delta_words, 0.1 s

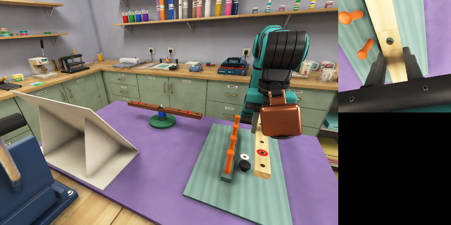R 262 286 404, 1 100 0, 90 -1 -43, 29. Camera 440, -2 47 88, 100 5 0

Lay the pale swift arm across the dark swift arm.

R left 52 up 11 away 45 tipaway 0 close 11
